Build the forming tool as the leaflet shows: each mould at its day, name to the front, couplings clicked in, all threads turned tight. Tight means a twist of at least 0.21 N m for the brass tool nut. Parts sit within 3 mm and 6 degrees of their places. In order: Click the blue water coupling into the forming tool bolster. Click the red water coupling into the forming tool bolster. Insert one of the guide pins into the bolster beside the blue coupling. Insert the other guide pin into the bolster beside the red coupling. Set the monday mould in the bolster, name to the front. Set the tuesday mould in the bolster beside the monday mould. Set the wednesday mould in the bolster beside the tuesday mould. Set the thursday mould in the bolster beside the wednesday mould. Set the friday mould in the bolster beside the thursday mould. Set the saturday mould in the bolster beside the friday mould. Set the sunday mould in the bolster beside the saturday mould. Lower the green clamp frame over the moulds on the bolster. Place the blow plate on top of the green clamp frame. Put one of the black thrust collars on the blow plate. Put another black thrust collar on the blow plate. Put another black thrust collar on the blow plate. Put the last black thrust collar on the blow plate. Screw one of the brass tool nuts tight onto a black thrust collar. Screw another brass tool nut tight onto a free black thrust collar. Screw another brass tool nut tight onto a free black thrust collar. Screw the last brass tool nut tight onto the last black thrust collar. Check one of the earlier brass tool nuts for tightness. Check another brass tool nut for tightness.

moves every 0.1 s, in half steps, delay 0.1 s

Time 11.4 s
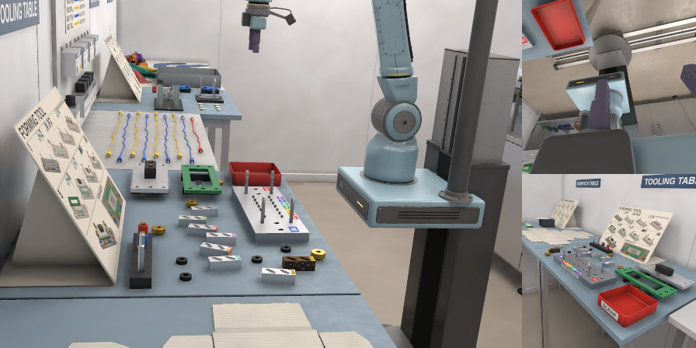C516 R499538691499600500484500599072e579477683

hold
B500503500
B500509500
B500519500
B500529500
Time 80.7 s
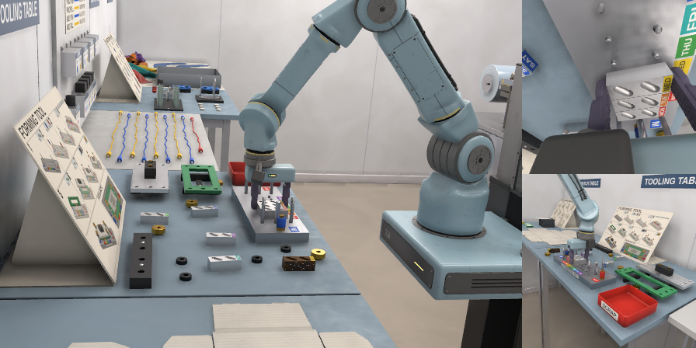C516 R505612573500600499598500519058e556499562

hold
hold
R500496500
R498482499
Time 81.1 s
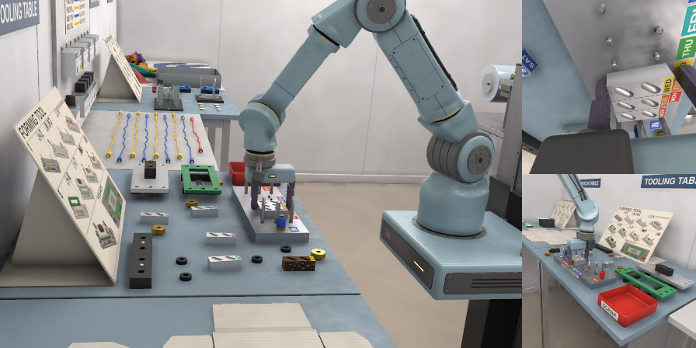C516 R505613573500600499598500520068e556499562

R492468497500502500500
R472460491500504500500
R451460483500506500500
R424474472500508500500
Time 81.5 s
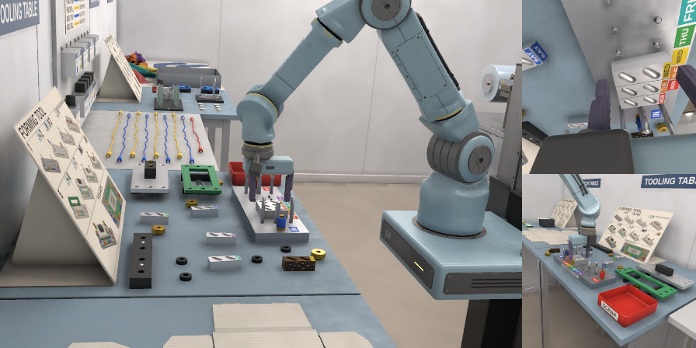C516 R501605572500600499598500518068e558498561

R405490466502510501500
R394504463502510501500
R396508464500510500500
R402512466499512502500
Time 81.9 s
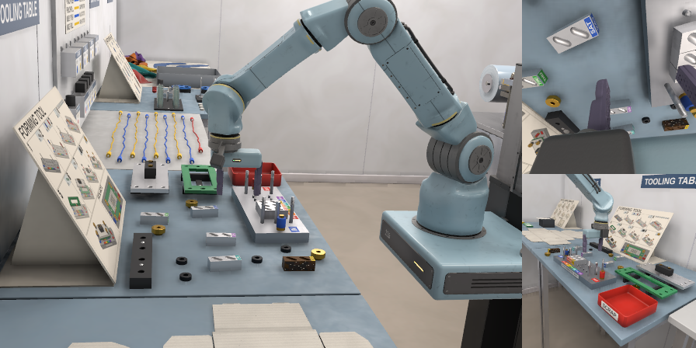C516 R480603565500600500599500511068e546510556

R414518470499510502500
R442522479500506500500
R464524489500504500500
R485516494
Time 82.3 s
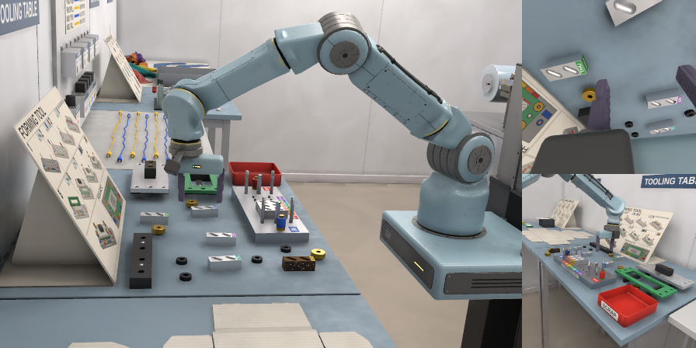C516 R465607559500600500600500504068e538521555

hold
hold
hold
R489498502
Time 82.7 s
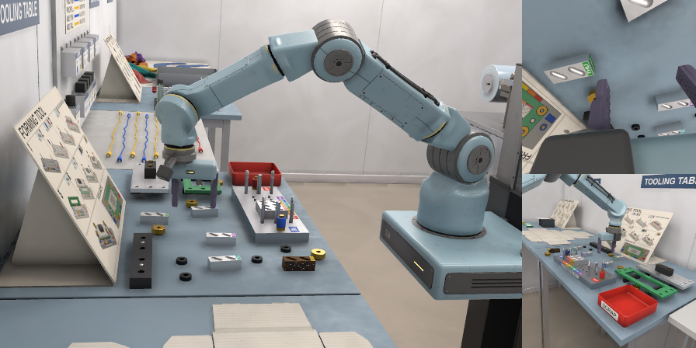C516 R463609559500600500600500504068e537523554

R474496502
R454494503500498500500
R438492501499496502500
R430496503499496502500
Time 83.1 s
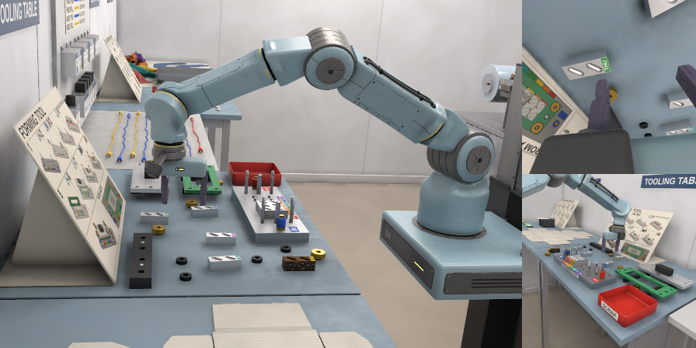C516 R456607559500600500600500505068e534527556

R434500503
R450506502500498500500
R473512501
R487508501
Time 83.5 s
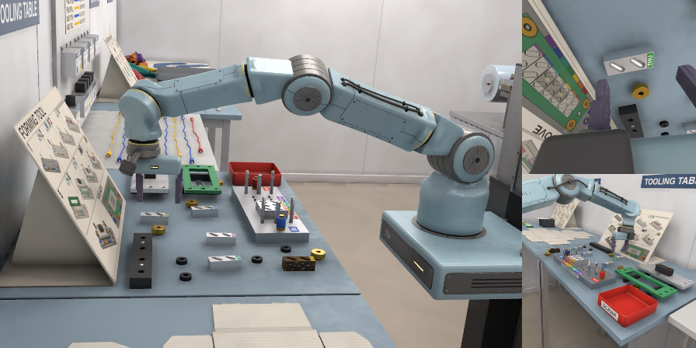C516 R444608559500600499600500507068e524544562

hold
hold
hold
R500508500
R500518500
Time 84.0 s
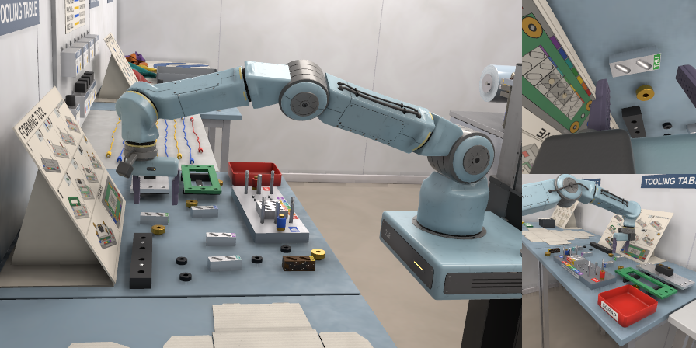C516 R443609559499600499600501507068e523545562

R498524499
R498524499
R500522500
R502520501
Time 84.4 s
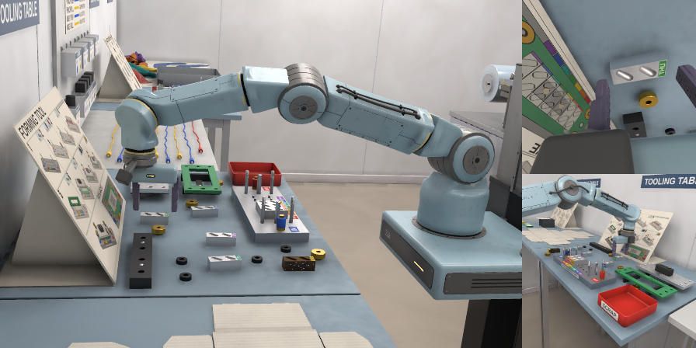C516 R443613559499600499600501507068e523547562

R501518498
R500516500
R503512499
R504508501
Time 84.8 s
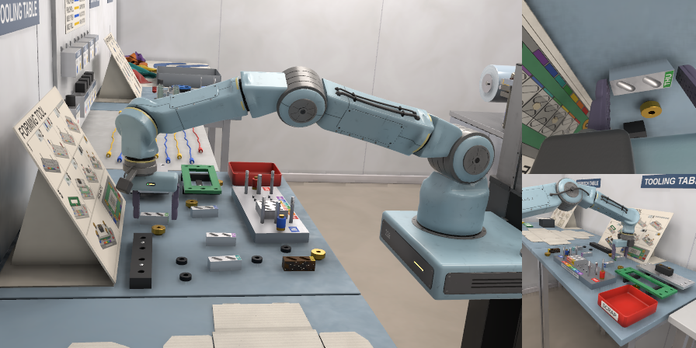C516 R443617559499600499600501507068e523548562

hold
hold
hold
R500500500502498501460
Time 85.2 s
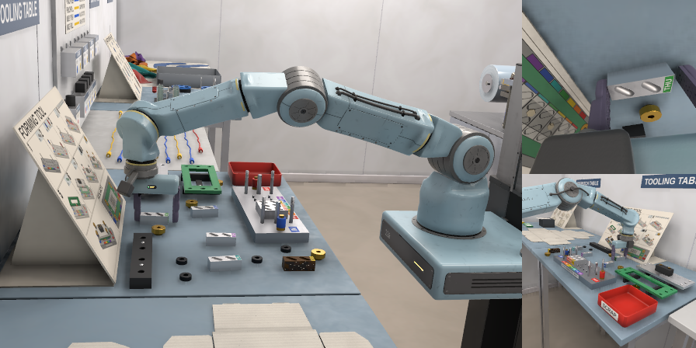C516 R443618559499600499600501507068e523548561

R500500500502498501460
R501500498500500500460
R500500500500502500460
R500500500500500500490
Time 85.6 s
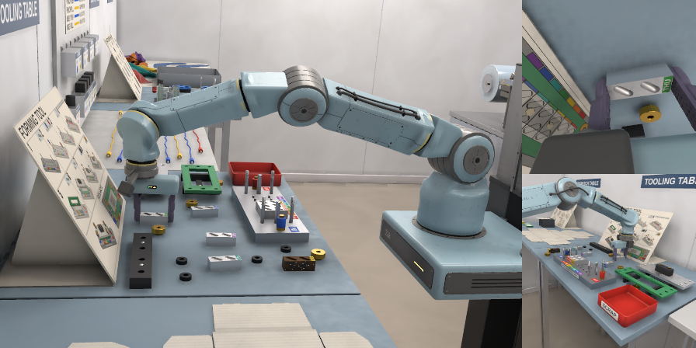C516 R443618559499600500600501507058e523547561

R500500500500500500490
R502492501500500500490
R503480502
R517462504
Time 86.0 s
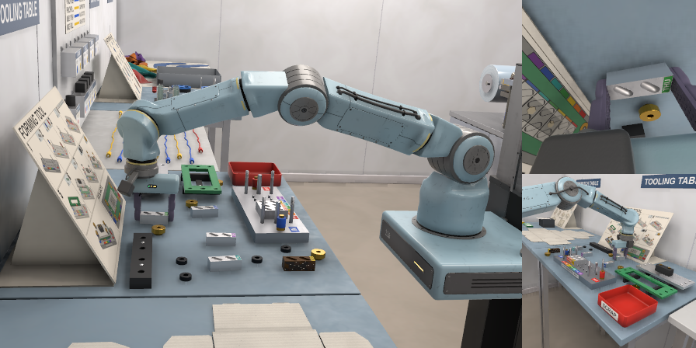C516 R444616559499600500600501507058e523546561

R536450511500498500500
R556446517500496500500
R575460525498496499500
R588472527499494497500
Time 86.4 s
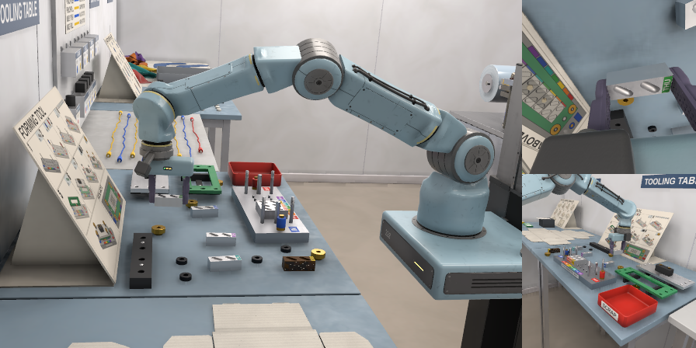C516 R455606563498600499600502509057e532528559

R594482529501494498500
R598488531501494498500
R602492532500494500500e559428502
R599492532500496500500
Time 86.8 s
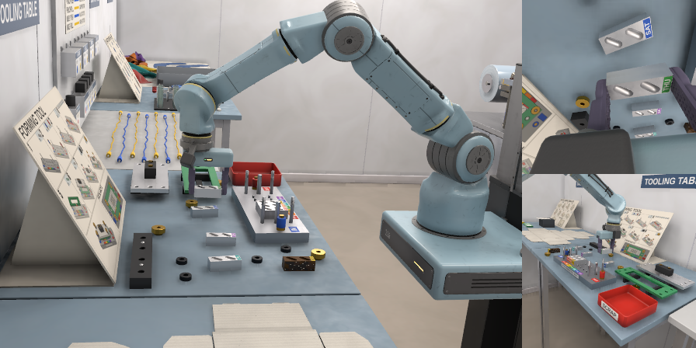C516 R473604569499600499599502514057e542514560

R599494532501496498500
R597496533499494497500
R588500527499494497500
R575506522501496498500
